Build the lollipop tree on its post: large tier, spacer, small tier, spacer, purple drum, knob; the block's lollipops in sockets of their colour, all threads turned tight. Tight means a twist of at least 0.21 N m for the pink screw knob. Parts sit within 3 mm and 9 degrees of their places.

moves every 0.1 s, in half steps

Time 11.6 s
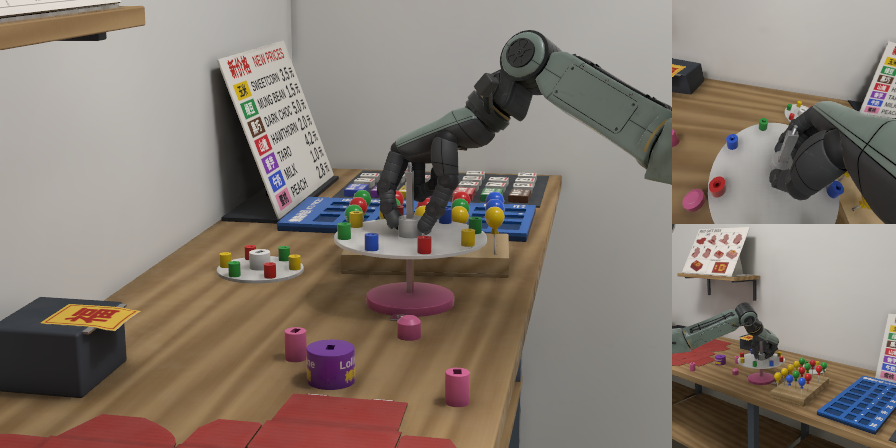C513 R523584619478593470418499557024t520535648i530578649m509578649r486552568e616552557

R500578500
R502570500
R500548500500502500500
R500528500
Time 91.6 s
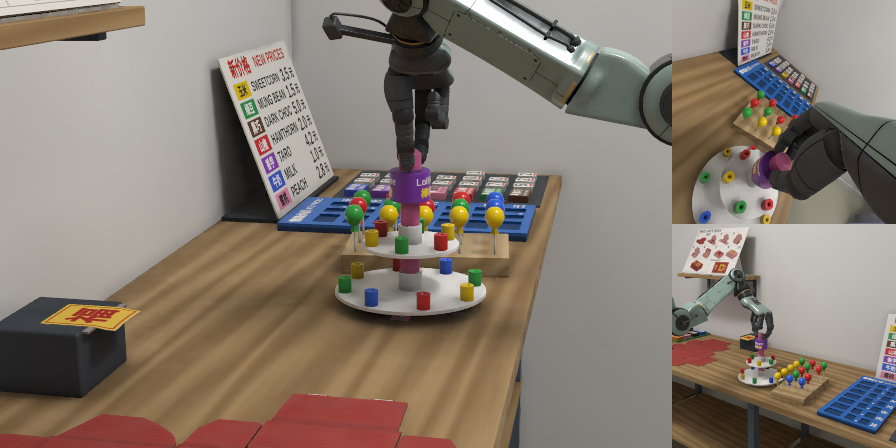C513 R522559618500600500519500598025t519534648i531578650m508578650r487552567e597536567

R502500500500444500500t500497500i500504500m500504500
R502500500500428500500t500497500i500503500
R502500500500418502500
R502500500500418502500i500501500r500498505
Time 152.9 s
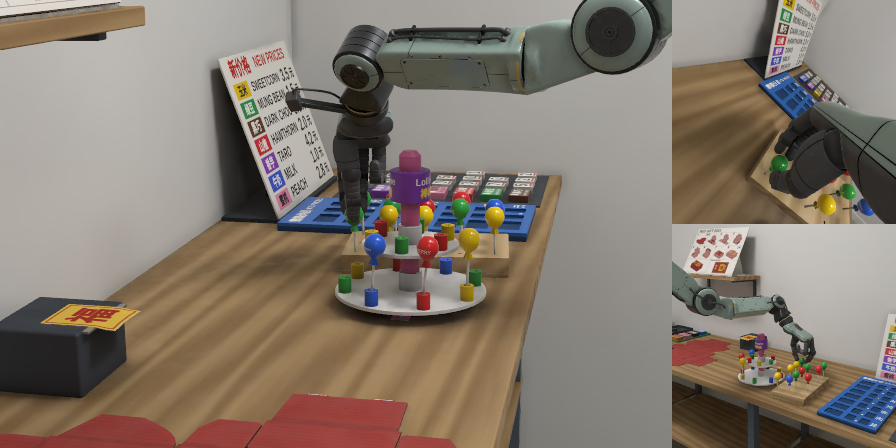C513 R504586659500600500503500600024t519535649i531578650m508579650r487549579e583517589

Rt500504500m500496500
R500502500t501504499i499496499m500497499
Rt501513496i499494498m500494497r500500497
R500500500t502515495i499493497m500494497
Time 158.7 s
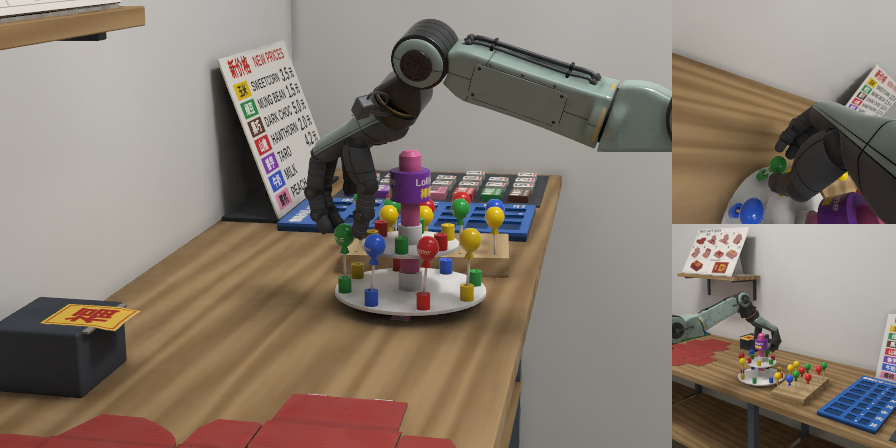C513 R500580615498600500432499573036t519528649i531583650m508584649r487549574e605540569

R496466522r500500505
R492474548r500500503
R488482571500498500500r500500502
R487490587500496500500
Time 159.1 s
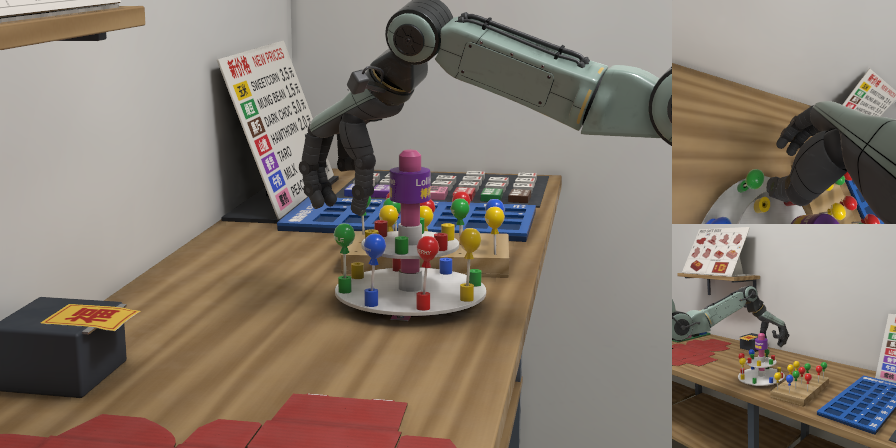C513 R499574625499600500431499573047t519523649i531589650m508589649r487549579e601537574

R490494598500496500500
R502496600500494500500
R517496598502494500500
R535496591502496500500
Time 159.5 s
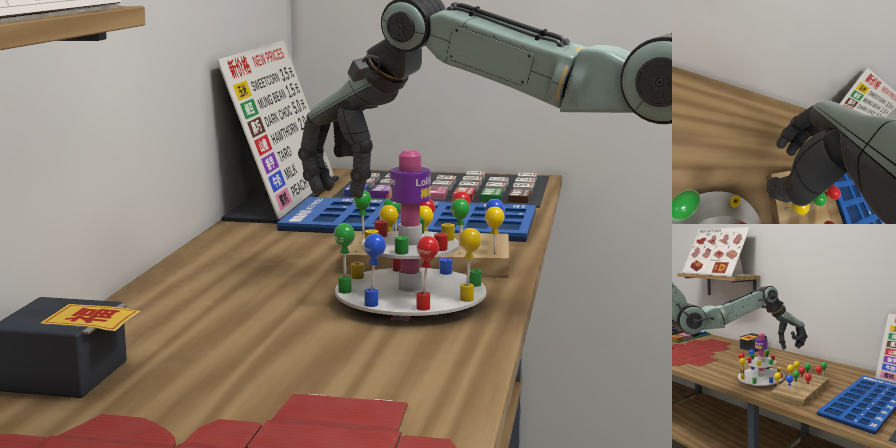C513 R500573647499600500428500570047t519523649i531590650m508589649r487549579e598531586

R552498584500496500500
R562500579500496500500
R565502571502496500500
R556508556
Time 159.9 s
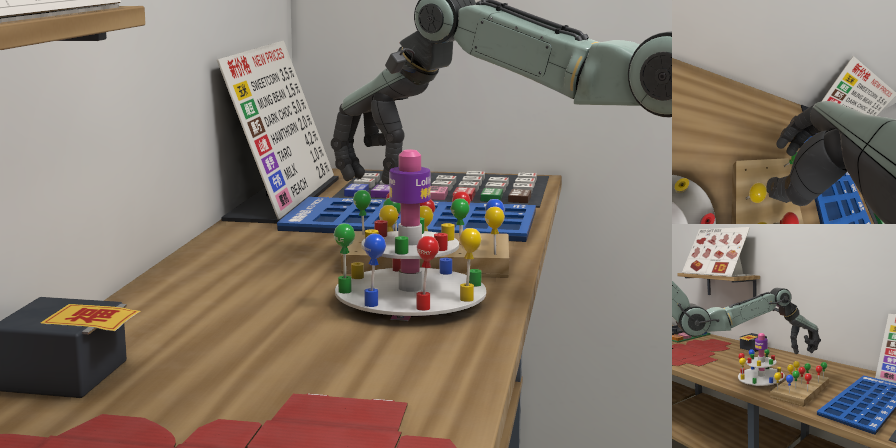C513 R513573664500600500426500567047t519523649i531590650m508589649r487549579e604531593

R541514539
R524520522
R509522511
R504514504
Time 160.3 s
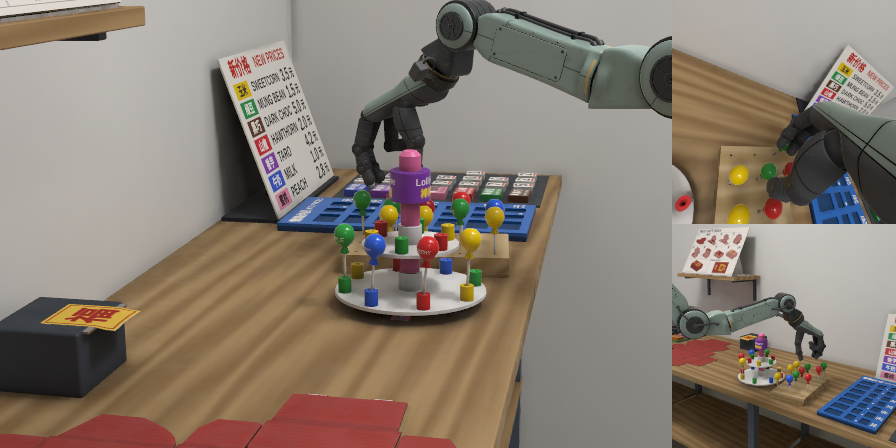C513 R519577670500600500426500567047t519523649i531590650m508589649r487549579e607532595

hold
hold
hold
R498510498t501502500i500498500m500499500
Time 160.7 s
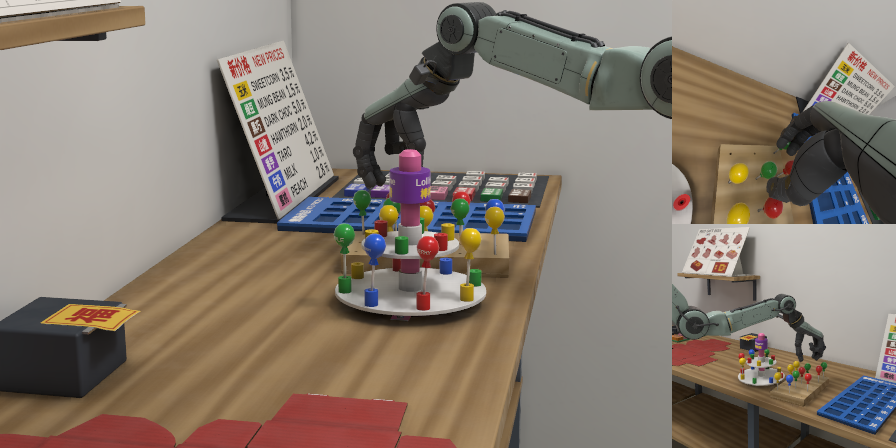C513 R519578671500600500426499567047t519523649i531589650m508589649r487549579e607532595

R498522498500498498500t501506500i500495500m500496500
R498530498t500509500i500491500m500492500
R498534500t500511500i500490500m500490500
R500528500t500506500
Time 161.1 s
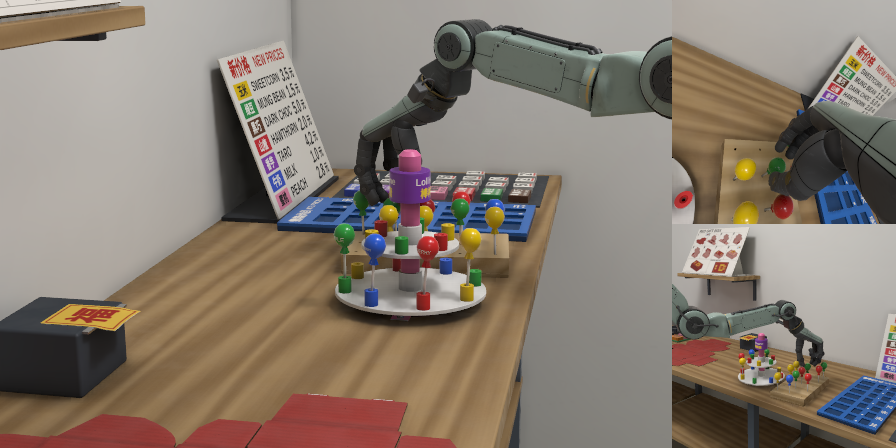C513 R519585670501600500425500566028t519533649i531580650m508580649r487549579e607532595

R502518498t501507498i499496499m500497499r500500499
R500510498t500499500i500499500m501500500r500500501
R500504500t500499500
Rt500510498i499494499m500494499r500500499
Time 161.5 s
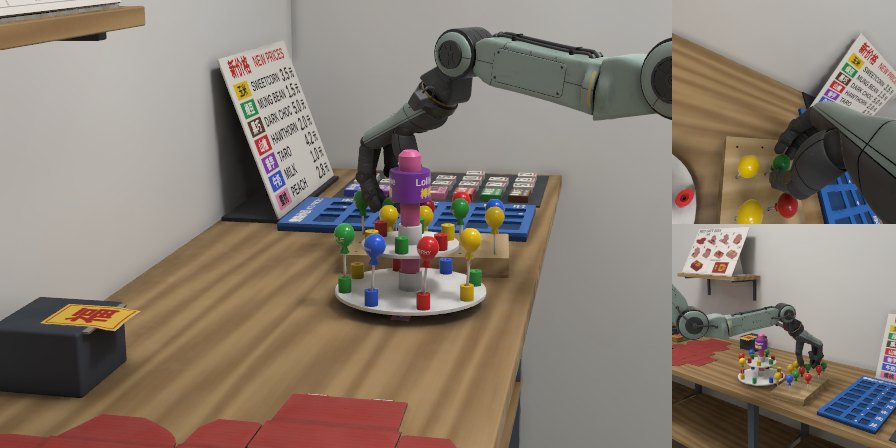C513 R519587670501600500425500566025t520534648i531578650m509579649r487549580e607532595

Rt502524492i498488496m499488496r500500496
Rt503530489i498485495m499485494
R500498500t503526491i499487496m499487495r500500496
R500494500t502524492r500500497
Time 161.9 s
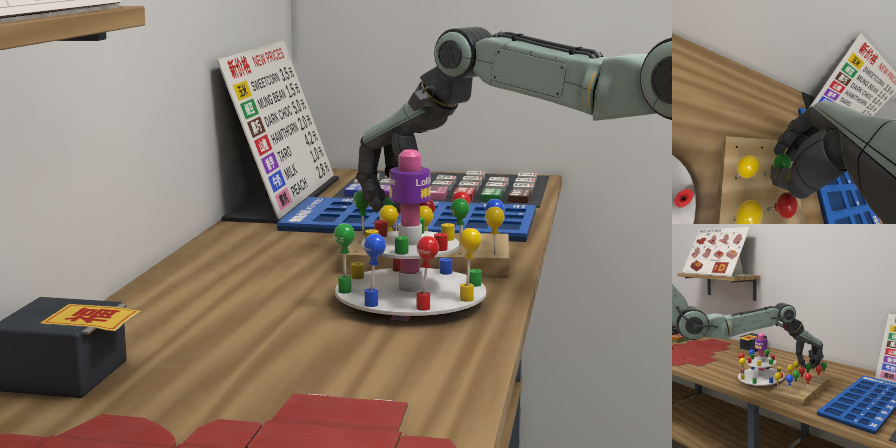C513 R519587670501600500425500566018t520539648i531574649m508578649r487549575e607532595

R500488500t502522493i498489497r500500497
R500478500t502520493i498491497m500489496r500500497
R500468500t501517495i498493498m500490497r500501497
R500464500t501515495m500491497r500501497
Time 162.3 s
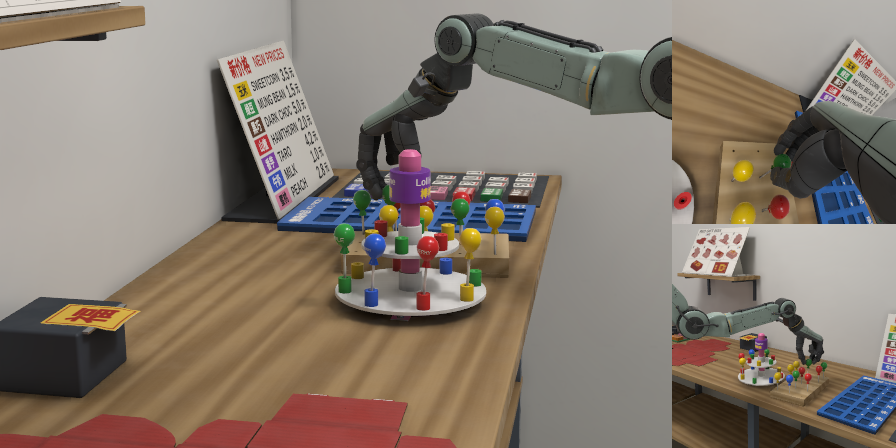C513 R519581670500600501425500566019t520538648i531574649m507578649r487549571e607532595

R500470498t501514496i499494498m500492497r500501497
R500482500t501512496r500501497
R500494500i499495498
Rt500511497i499495499m500493498r500501498
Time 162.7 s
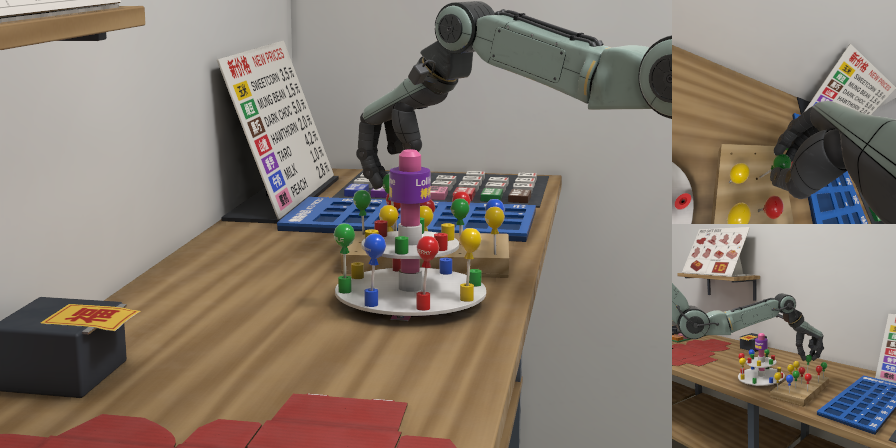C513 R519578670500600500425500566019t520538648i531574649m507577649r487550568e607532595

Rt500513497r500501499
R500498500t501516496i499494499m500492497
R500484498t501515496i499494498
R502466496500502500500t501513496
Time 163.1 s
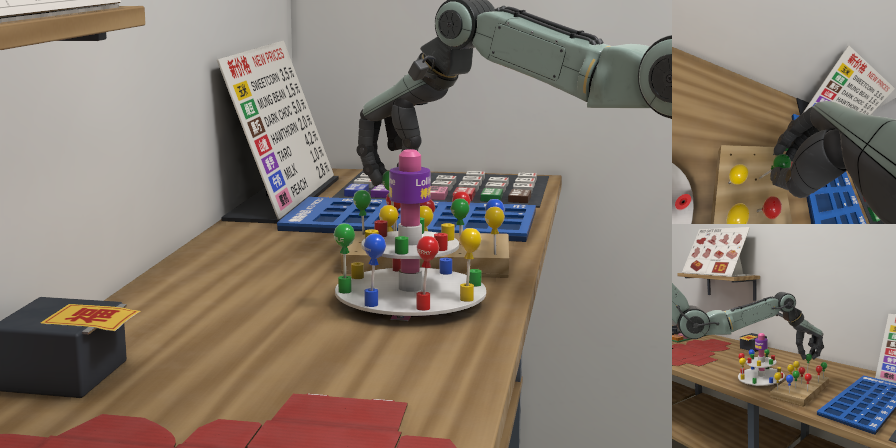C513 R519575670500600500425500567019t520538648i531574650m507578650r487551567e607532595

R507446487498506500500t500511497i499495498m501493497
R512432475498510500500t500510497
R521434456500516500500t500510497i499496499m500494498
R531446438500520500500
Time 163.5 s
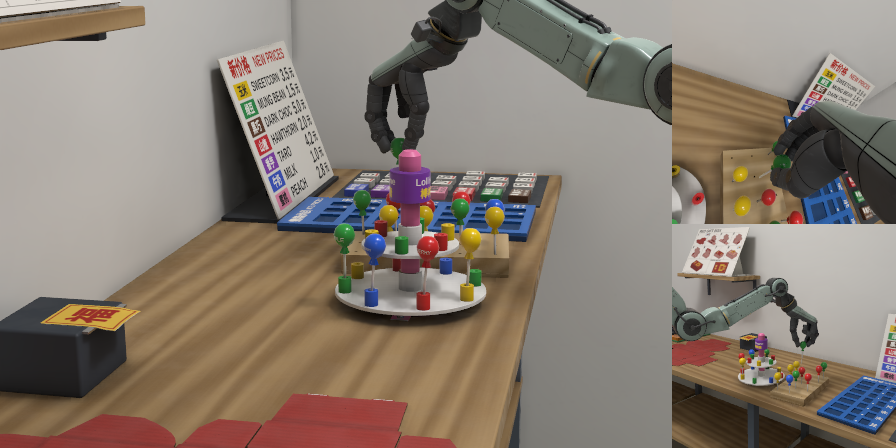C513 R523562663500600500432499574020t519537648i531574649m508578649r487551567e607534592

R540464423500522498500
R545480415498524498500t500511497
R545496413498526498500
R545506413498526498500
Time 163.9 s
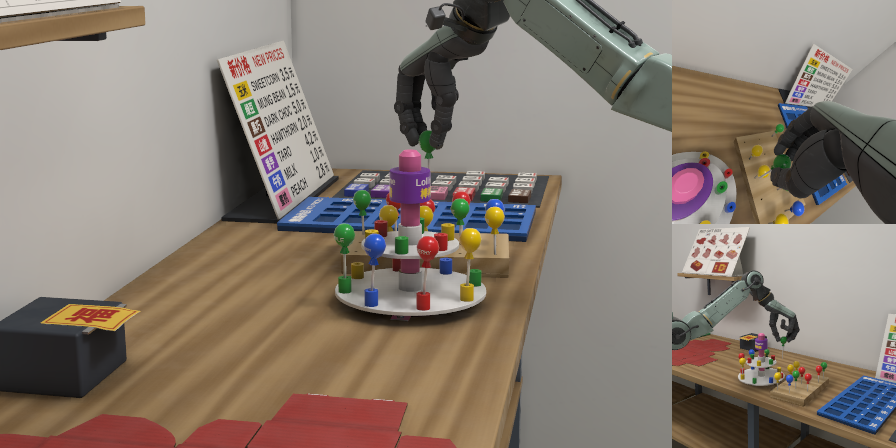C513 R532558644499600501447499585020t519538648i531575650m508578650r487551567e614541580

R545514411498526498500
R545524413498524498500
R540536419498522498500
R536548429498518498500
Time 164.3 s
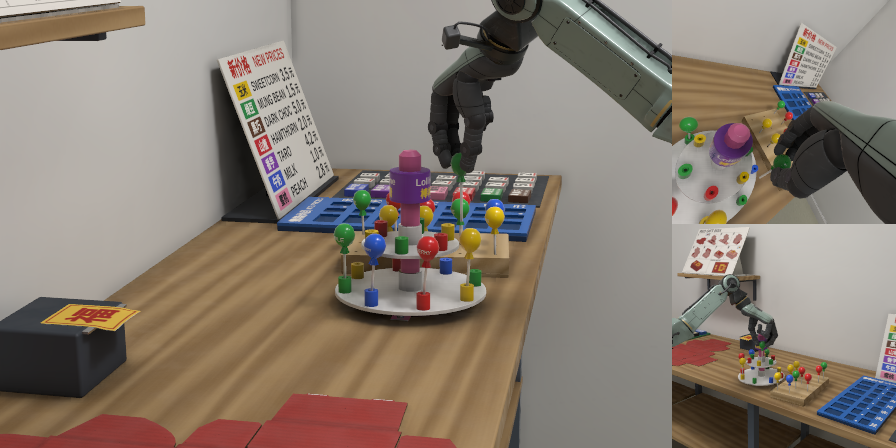C513 R541564626499600500463499593020t519538648i531575650m508578650r487551567e623547568

R526560450498514498500
R516562471498508498500
R507550487
R502532496500502500500
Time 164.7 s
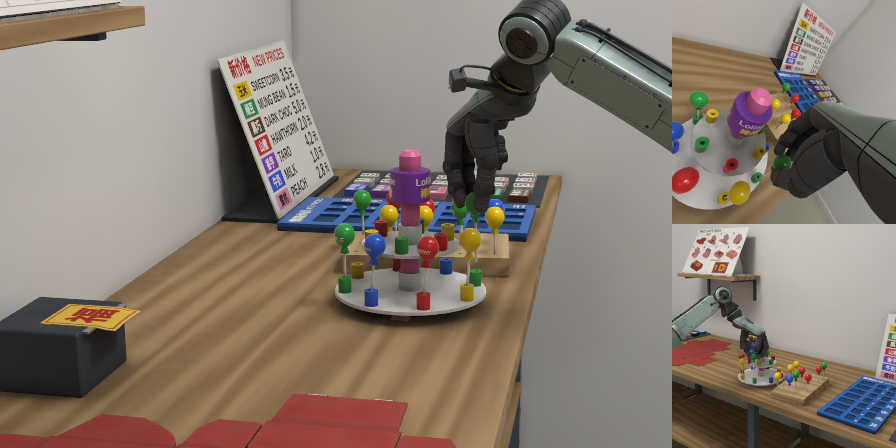C513 R544575620500600500468500595020t519538648i531575650m508578650r487551567e631550562

R500514500
R500504500
hold
hold
R502502500504498502500
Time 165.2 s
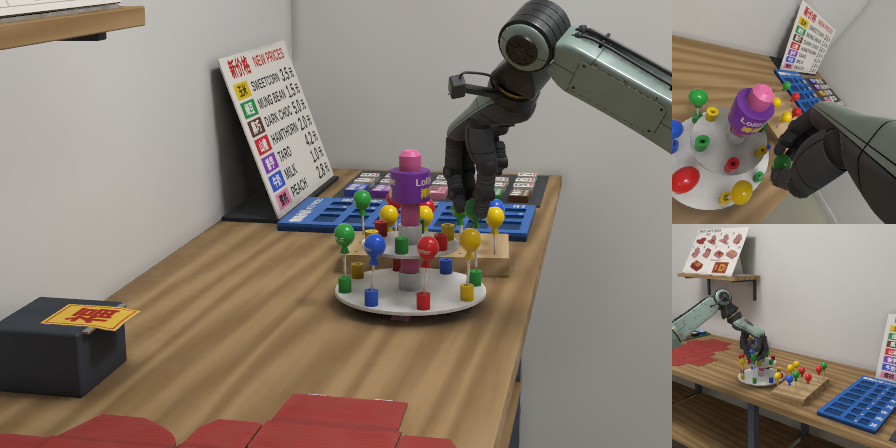C513 R544576620500600500469500595020t519538648i531575650m508578650r487551567e632550562

R502506500510498505500
R502512500508500503500
R502518500m500493497
R500524502
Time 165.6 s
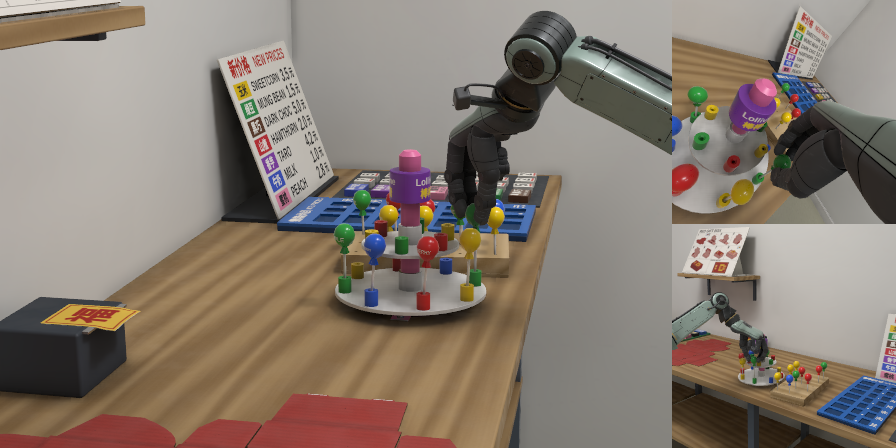C513 R545579620498600505468495595020t519538648i531575649m508578649r487551567e635551560

R500526504
R500518506
R499510508
R500504506502500502500
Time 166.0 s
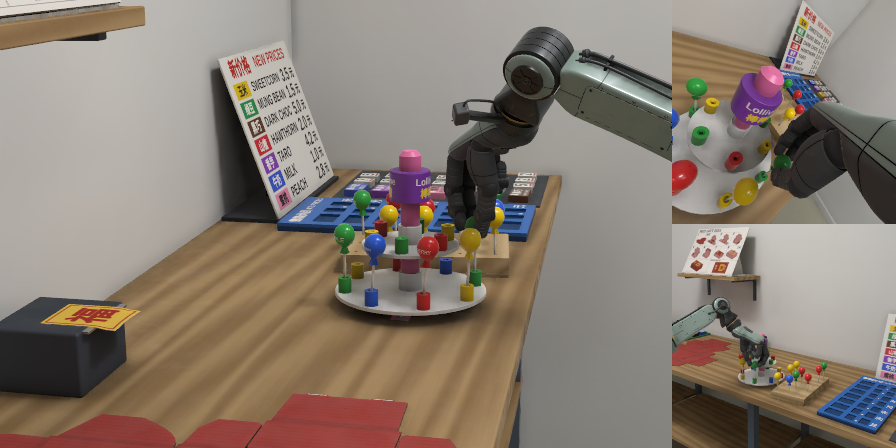C513 R545583622499600504468495595020t519538648i531574649m508578649r487551567e636551560

hold
Rm500492497
Rt501512497
Rt500509498i499496499m500494498
Rt500503499i500499499m500498499
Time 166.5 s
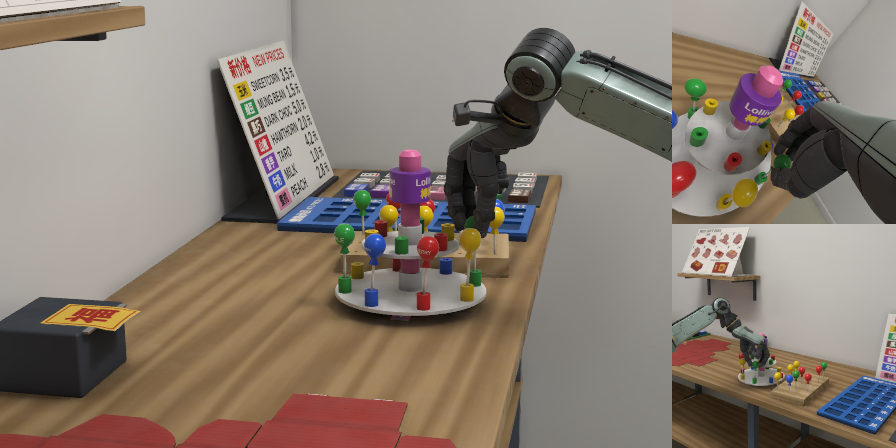C513 R544583622498600505468495595020t519538648i530575650m508578650r487551567e636551560

R498504500t500499500i500501500m500501500
hold
R500500500t500499500i500501500m500501500
Rt500499500i500501500m500501500
